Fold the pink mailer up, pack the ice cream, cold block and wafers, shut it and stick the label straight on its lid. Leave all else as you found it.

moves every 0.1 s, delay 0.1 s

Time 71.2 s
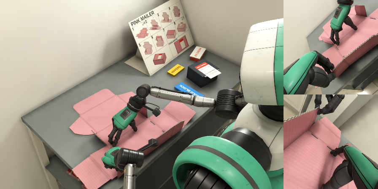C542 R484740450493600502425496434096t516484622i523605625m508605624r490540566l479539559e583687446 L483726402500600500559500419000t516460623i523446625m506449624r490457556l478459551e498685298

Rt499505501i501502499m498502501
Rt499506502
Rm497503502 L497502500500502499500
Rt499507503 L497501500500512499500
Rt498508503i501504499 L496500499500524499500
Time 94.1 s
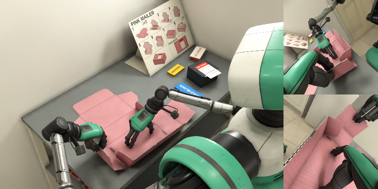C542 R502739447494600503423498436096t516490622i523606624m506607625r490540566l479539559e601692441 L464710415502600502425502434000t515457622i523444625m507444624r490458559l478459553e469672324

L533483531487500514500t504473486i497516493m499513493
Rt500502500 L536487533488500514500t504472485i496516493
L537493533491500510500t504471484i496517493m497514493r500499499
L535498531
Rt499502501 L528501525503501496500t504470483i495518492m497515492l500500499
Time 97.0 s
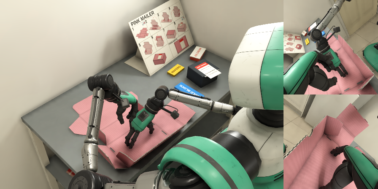C542 R502739447494600503423497436096t516490622i523606624m506607625r490540566l479539559e601692441 L487696435490599491426487434021t515471624i524436625m506435626r490460566l478461559e471670348

hold
Rt501502500
Rm499499500
hold
L498501501t500501500i500498500m500499500
Rt501502501 L491497496498500502500t500507500i500493500m500493500
Rt500505503i500497501m500496501 L481492488495500505500t500512500i500488500m500487500
R503509502t500516503i500489501m500491501 L473490483495500505500t500517500i500484500m500483500
R504498502t499520503i500484501m500486501 L472491483t500518500i500482500m500482500
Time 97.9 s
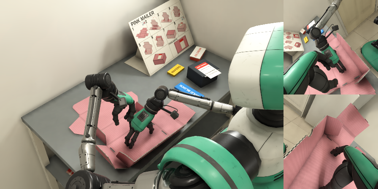C542 R502739447495600504423498436096t515491623i523602625m506606624r490540566l479539559e600692441 L481693430485598487427480434043t515482624i524424625m506424626r490460566l478461559e468667346

R506488504t500517501 L475494488t500519500i500482500m500482500
R507480504t500513500i500488500m500488500 L479496492t500518500i500482500m500482500
R511476507t500509500i500487500m500488500 L486499497t500518499i500486500m500483500
R515478509t500510500i500487500m500488500 L493501502t500513498i500490499m500487499
R516480510500502500500t500510500i500488500m500488500 L500504509i500493499
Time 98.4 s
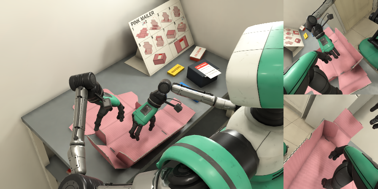C542 R506731450495600502423498436054t515513624i523580625m506584625r490540566l479539559e605691444 L472692427485598486427479435096t515510624i524399625m506397626r490460566l478461559e467665343

R517482511500506500500t500509500i500488500m500488500 L505506514
R517483511499512500500t500509500i500495500m500488500 L511510519502500500500m500499500
R518483511499519500500t500507500i500495500m500495500 L515515523504500498500
R520484509499523500500t500503500m500495500 L517518524504499497500
R521485507499524500500i500498500m500498500 L518518525505499497500
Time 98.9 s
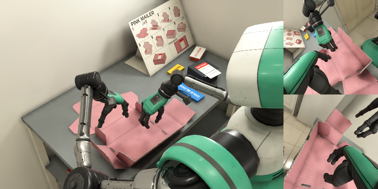C542 R515722456495600503410497457030t515525624i523569625m506571625r490540566l479539559e616691444 L477698437488599489427483434096t515512623i524394624m506394625r490460566l478461559e470668350

R523487505499523499500t502518495i499490498m500489497r500500498l500500499 L518518525505499497500
R524489503499523499500t500501500i500499500m500499500r500500501l501500500 L518518525505499497500
R525491501499523500500r500500501 L518518524505499497500
R526493499499523500500m500504501r500500501l500500501e527505483 L518520523506499497500
R527494498499523500500 L517523521506499497500
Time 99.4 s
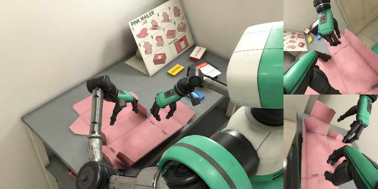C542 R528716458497600502400497496025t515527624i523567625m506568625r490540566l479539559e631692439 L486707450493600497427493432096t515512623i524394624m506394625r490460566l478461559e476672357

R526495497499524499500 L516526518505499497500
R526495497499524499500 L515527515505499497500
R526496497499523499500 L514530513505499497500
R526499496499523499500 L513532511504500498500
R526503496499523499500 L512533510502500499500
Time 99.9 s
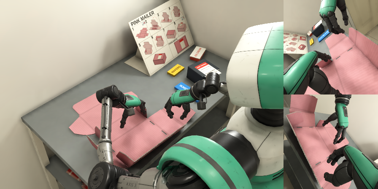C542 R541714456498600501407498537027t515526624i523567625m506568625r490540566l478539560e643694428 L493722458498600504428502431096t515512623i524394624m506394625r490460566l478461559e483678360

R521511495499520499500 L510533508
R514519494500514499500 L507534505e510505505
R506518494500507499500 L503533502
R502510497500503500500 L501529501
L500523500
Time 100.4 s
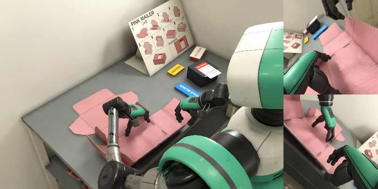C542 R548720454499600501417498556027t515526624i523567625m506568625r490540566l478539560e648694419 L496738460498600505428502431096t515512623i524394624m506394625r490460566l478461559e488681362

L500516500
L499513499
Lt500497501
Lt500496502
Lt500495502m499498501
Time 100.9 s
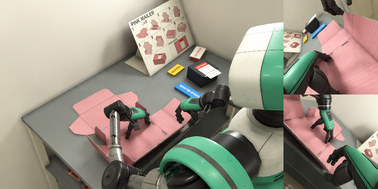C542 R548720453498600501418498557027t515526624i523567625m506568625r490540566l478539560e648694418 L497740461498600506428503431096t515515622i524394624m507395625r490460566l478461559e489681363

hold
Lt500494502
Lm498497501
R498500502 Lt500494502
R497501503 Lt500493502
hold
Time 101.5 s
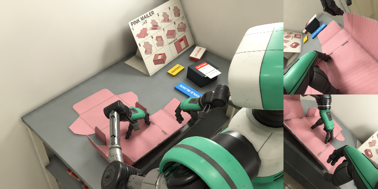C542 R548720454498600501418498557027t515526624i523567625m506568625r490540566l478539560e647694419 L497740461498600506428503431096t515514622i524394624m507394625r490460566l478461559e489681363

Lt499493502m498497501
Lt499492502
hold
R499503502
R501509503 Lt500491502m498497500
R501516504t500505500i500497500m500497500
